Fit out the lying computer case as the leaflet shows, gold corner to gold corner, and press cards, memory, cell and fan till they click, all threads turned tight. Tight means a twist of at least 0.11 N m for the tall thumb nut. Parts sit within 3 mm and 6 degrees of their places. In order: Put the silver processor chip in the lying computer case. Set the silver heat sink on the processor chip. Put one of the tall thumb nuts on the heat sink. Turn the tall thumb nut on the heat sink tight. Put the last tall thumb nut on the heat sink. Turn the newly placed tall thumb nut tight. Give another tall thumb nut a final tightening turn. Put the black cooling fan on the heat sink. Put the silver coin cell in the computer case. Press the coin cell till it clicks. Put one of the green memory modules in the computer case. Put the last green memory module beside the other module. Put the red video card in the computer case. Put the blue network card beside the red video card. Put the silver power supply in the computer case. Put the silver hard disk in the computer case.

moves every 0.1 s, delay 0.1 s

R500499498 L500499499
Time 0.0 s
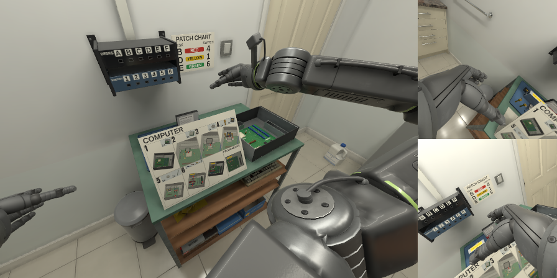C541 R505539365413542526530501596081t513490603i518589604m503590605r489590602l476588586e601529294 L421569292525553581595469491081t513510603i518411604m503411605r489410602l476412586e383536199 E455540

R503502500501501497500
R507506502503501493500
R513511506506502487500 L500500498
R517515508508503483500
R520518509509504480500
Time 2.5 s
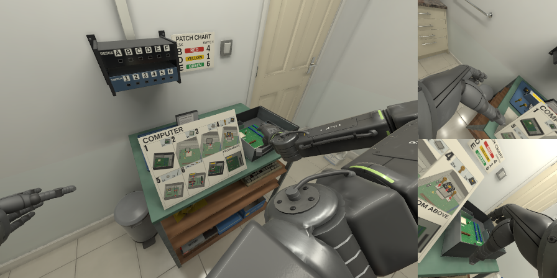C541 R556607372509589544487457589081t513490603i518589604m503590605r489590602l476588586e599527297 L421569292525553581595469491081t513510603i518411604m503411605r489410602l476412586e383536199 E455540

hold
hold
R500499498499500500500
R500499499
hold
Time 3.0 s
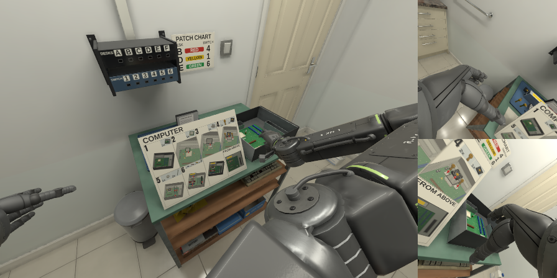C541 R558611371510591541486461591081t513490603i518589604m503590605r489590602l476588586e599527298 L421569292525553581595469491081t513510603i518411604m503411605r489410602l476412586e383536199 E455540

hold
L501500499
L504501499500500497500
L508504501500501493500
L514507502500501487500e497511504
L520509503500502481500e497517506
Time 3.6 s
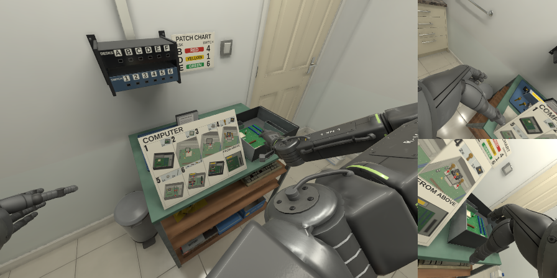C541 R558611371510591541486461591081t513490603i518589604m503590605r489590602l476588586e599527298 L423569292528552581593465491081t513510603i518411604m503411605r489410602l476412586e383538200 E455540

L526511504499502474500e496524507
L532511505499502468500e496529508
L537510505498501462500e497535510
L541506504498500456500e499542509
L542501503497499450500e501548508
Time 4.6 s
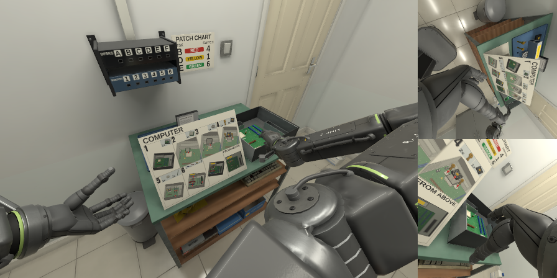C541 R558611371510591541486461591081t513490603i518589604m503590605r489590602l476588586e599527298 L452568297557493582488401500081t513510603i518411604m503410605r489410602l476412586e384575205 E455540

L483466502489489422500e527568482
L464469500488488419500e534568476
L442477498487486417500e540565469
L423490493488485416500e546561463
L405506486489483415500e551556458
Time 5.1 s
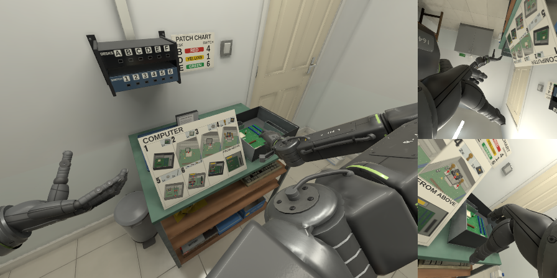C541 R558611371510591541486461591081t513490603i518589604m503590605r489590602l476588586e599527298 L439555298512466593403474503081t513510603i518411604m503410605r489410602l476412586e398603195 E455540

L389525476492480416500
L372545462494475416500
L354568441496466418500
L340591411498456421500
L336610374498445426500
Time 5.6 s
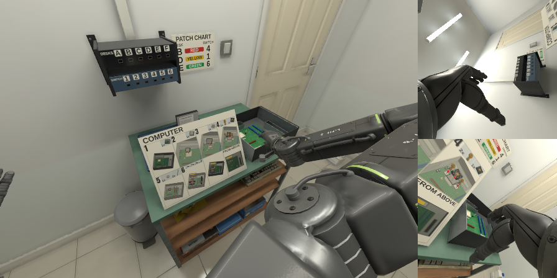C541 R558611371510591541486461591081t513490603i518589604m503590605r489590602l476588586e599527298 L384572283452503588449581470081t513510603i518411604m503410605r489410602l476412586e420617172 E455540

L347617336498438433500
L374612307498434440500e533480440
L409597293498434449500e528476447
L445578294498437456500e524474455
L475557308499442463500e519473461
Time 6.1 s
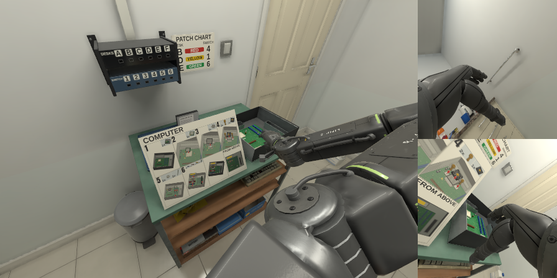C540 R558611371510591541486461591081t513490603i518589604m503590605r489590602l476588586e599527298 L327620209430565528561576477081t513510603i518411604m503410605r489410602l476412586e435609147 E455540

L497538328501448470500e515473468
L510523354502455476500e512476474
L517512380502462481500e508479480
L519505407501470485500e505482485
L517501433501477489500e504486489
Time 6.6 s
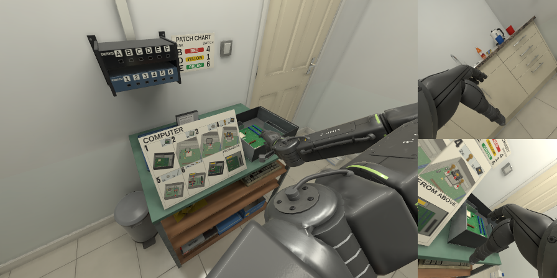C540 R558611371510591541486461591081t513490603i518589604m503590605r489590602l476588586e599527299 L328635141457590491584544532081t513510603i518411604m503410605r489410602l476412586e440598135 E455540

L513499456500484493500e502491493
L507499477
hold
hold
hold
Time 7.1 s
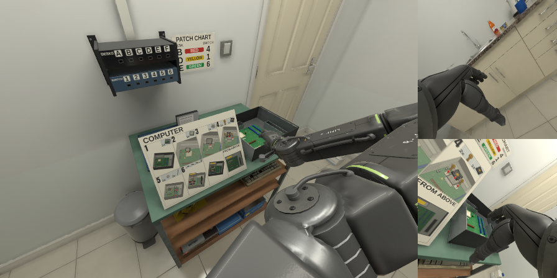C540 R558611371510591541486461591081t513490603i518589604m503590605r489590602l476588586e599527299 L332635126466593485580537547081t513510603i518411604m503410605r489410602l476412586e440596133 E455540

L500500501500500500500
Lm500501500
Li498500500m500516499r500509501l500502501
Li497500500m500537488r500536496l502520506
Li496500500m501546468r502553473l505545497
Li497500500m502534464r502543457l506551473
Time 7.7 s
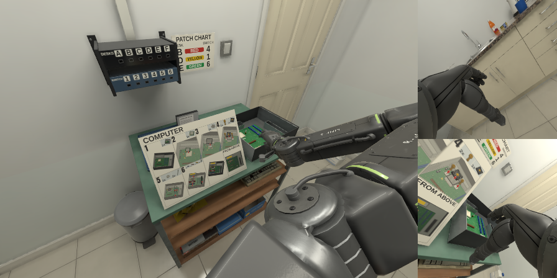C540 R558611371510591541486461591081t513490603i518589604m503590605r489590602l476588586e599527299 L332635126466593485580537547073t513510603i515411604m503440598r489436601l478426591e440596133 E455540

Lm501515474r502519463l503531461
Ll501509472
Lm500501494l500499487
Lr500499496l501500495
Ll501500497 B500500498
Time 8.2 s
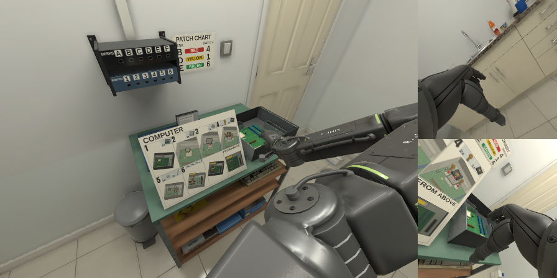C540 R558611371510591541486461591081t513490603i518589604m503590605r489590602l476588586e599527299 L332635126466593485580537547061t513511603i513411604m505464564r491467559l482467552e440596133 E455540

Lr500500498 B501501494
Lr500500499 B501503487
B502504480
B502505473
B503506467
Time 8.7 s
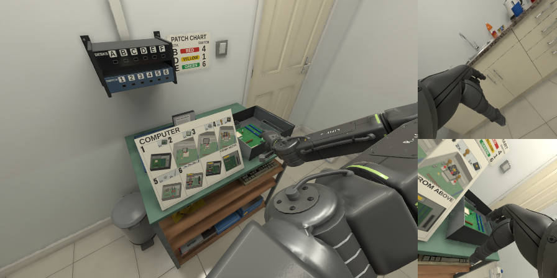C540 R558611371510591541486461591081t513490603i518589604m503590605r489590602l476588586e599527298 L332635126466593485580537547061t513511603i513411604m505464563r492467556l482467550e439596134 E455540

B503508461
B504509455
B505510449
B505511443
B506512438
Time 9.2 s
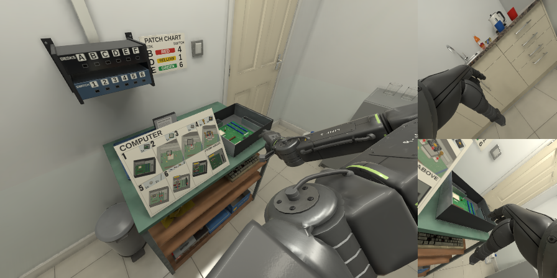C540 R558611371510591541486461591081t513490603i518589604m503590605r489590602l476588586e600527296 L332635126466593485580537547061t513511603i513411604m505464563r492467556l482467550e438596135 E455540

B506513434
B507514429
B507514425
B508515421
B508516419
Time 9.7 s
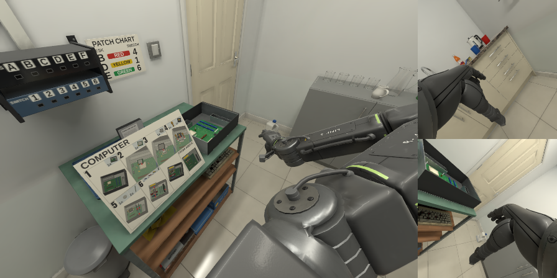C540 R558611371510591541486461591081t513490603i518589604m503590605r489590602l476588586e600527296 L332635126466593485580537547061t513511603i513411604m505464563r492467556l482467550e437596135 E455540

B508516416
B508516414
B508517412
B509517411
B509517410
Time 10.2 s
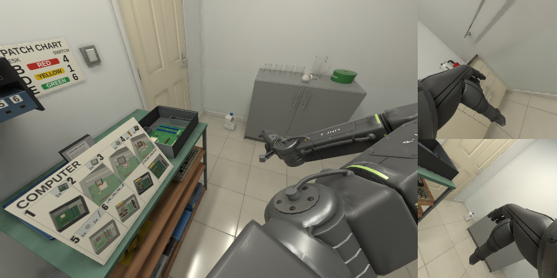C540 R558611371510591541486461591081t513490603i518589604m503590605r489590602l476588586e600527295 L332635126466593485580537547061t513511603i513411604m505464563r492467556l482467550e437596135 E455540

B509517410
B508517411
B509517412
B509517413
B508516415
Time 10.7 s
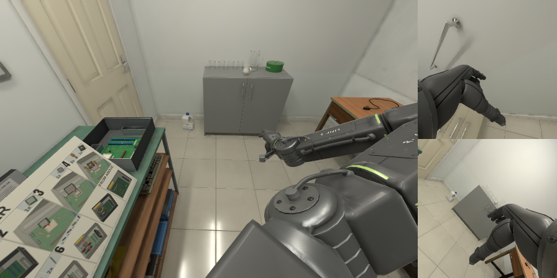C540 R558611371510591541486461591081t513490603i518589604m503590605r489590602l476588586e600527296 L332635126466593485580537547061t513511603i513411604m505464563r492467556l482467550e437596135 E455540

B507515418
B507515421
B508515424
B507514427
B507513432
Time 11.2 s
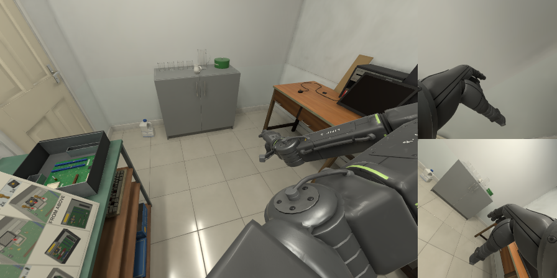C540 R558611371510591541486461591081t513490603i518589604m503590605r489590602l476588586e600527296 L332635126466593485580537547061t513511603i513411604m505464563r492467556l482467550e437596135 E455540

B506512437
B505512442
B504510447
B504509452
B504508458
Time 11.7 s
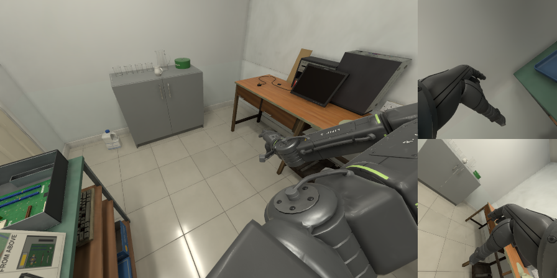C540 R558611371510591541486461591081t513490603i518589604m503590605r489590602l476588586e600527297 L332635126467593485580537547061t513511603i513411604m505464563r492467556l482467550e439596134 E455540

B503507465
B503506472
B502504478
B501503484
B501502491
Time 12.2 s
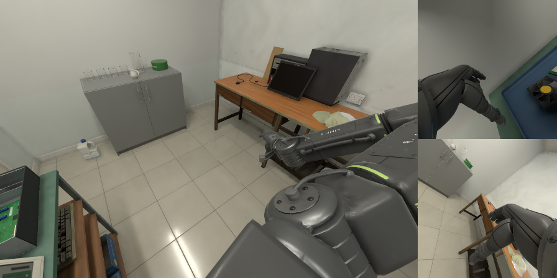C540 R558611371510591541486461591081t513490603i518589604m503590605r489590602l476588586e599527298 L332635126467593485580537547061t513511603i513411604m505464563r492467556l482467550e440596134 E455540

hold
hold
hold
hold
E501500
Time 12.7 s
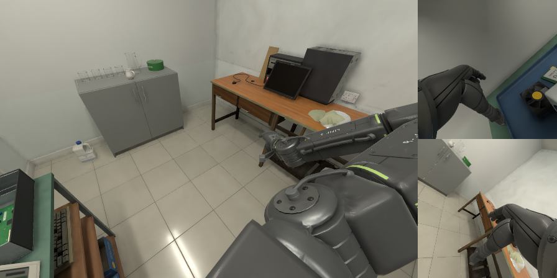C540 R558611371510591541486461591081t513490603i518589604m503590605r489590602l476588586e599527299 L332635126466593485580537547061t513511603i513411604m505464563r492467556l482467550e440596133 E455540

E511500
E533501
E562502
E593503
E621503
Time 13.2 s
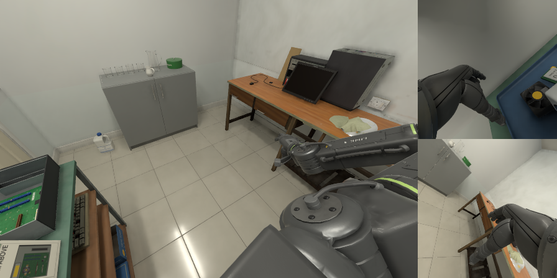C541 R585611357518591538505461592081t513490603i518589604m503590605r489590602l476588586e611527277 L315635161464593492588537530061t513511603i513411604m505464563r492467556l482467550e423596147 E467541

E644504
E661505
E670505
E672505
E665504
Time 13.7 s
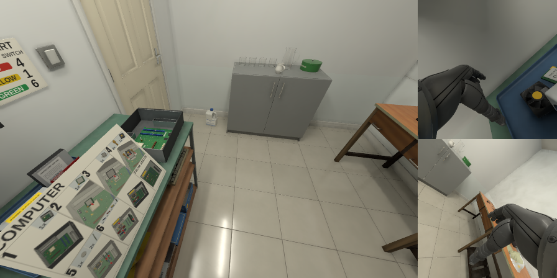C542 R651610254540591513570461560081t513490603i518589604m503590605r489590602l476588586e611527181 L323635316469593520582537456061t513511603i513411604m505464563r492467556l482467550e387596228 E514542

E650504
E628504
E601503
E569502
hold
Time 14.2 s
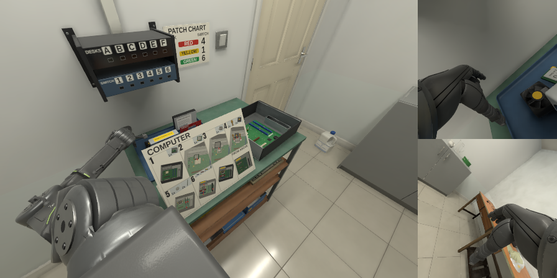C543 R635610156540591486592461505081t513490603i518589604m503590605r489590602l476588586e558526123 L412634405488593535539537415061t513511603i513411604m505464563r492467556l482467550e409595297 E551543

hold
hold
hold
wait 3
L505500502497501499500t500495501i500505501
L510500505494502497500t500491500i500509499
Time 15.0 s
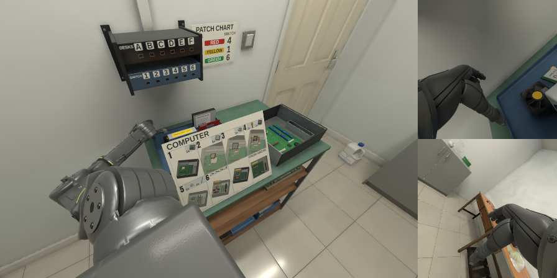C543 R630610148539591484592461499081t513490603i518589604m503590605r489590602l476588586e552526120 L423634410490593535533537413060t513510603i513411604m505464563r492467556l482467550e413595302 E554543

L516501508491503496500t500489496i500511495
L521502510489503494500t500488489i500513487
L526504512488503494500t500489490i499509492
L529505513487502493500t500489499i500509499m500500498r500500499l500500499
L531506513487500494500t500499497i500500498m500500499r500499500l500499500e514485534
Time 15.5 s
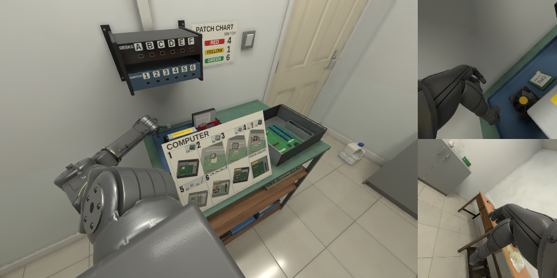C543 R630610148539591484592461499081t513490603i518589604m503590605r489590602l476588586e552526120 L432636413498598522532521408033t513492595i513430595m505464563r492467556l482467550e416590312 E554543

L531507513487498495500t500498497i500500499l500499500
L531507512489496497500t501488496i502512496m500500499r500500498l500500499
L530508511490494498500t500502498i500499497m500500501r500501500l500501500
L528507509492492500500t500501499i500499500m500500501
L524507508494491501500t499506498i499493499r500500501
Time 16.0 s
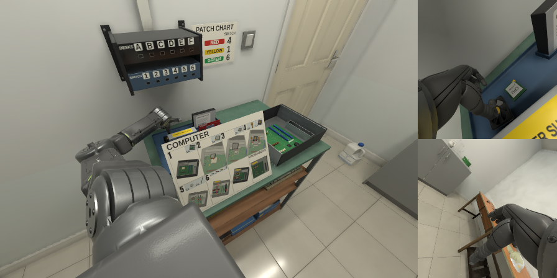C543 R630610148539591484592461499081t513490603i518589604m503590605r489590602l476588586e552526119 L445640418503600505537503407024t513486592i514435592m505464562r492467555l482467550e424585326 E554543

L519507505496491502500
L514506503498493503500
L508504502t500501500
L504501501500498501500
hold
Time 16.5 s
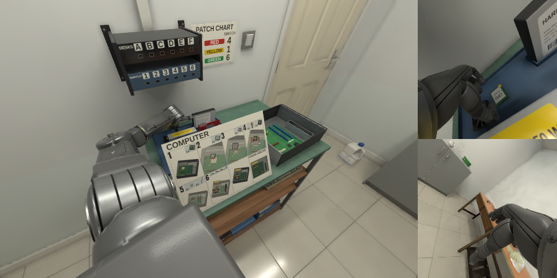C543 R630610148539591484592461499081t513490603i518589604m503590605r489590602l476588586e552526119 L452642420500600500547500412030t513490591i513431592m505464562r492467556l482468550e431585331 E554543

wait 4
L500499499
hold
hold
hold
L499501499
L499503500500498500500
L499505500500497500500
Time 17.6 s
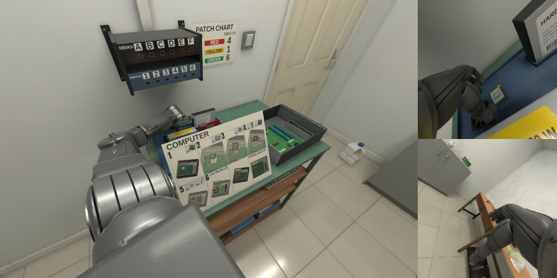C543 R630610148539591484592461499081t513490603i518589604m503590605r489590602l476588586e552526119 L452643420500600500547500412030t513490591i513431592m505464562r492467556l482468550e431586331 E554543

L500506501500496500500
L500506500500497500500e504500503
L500506500
L500506500500499500500
L500507499
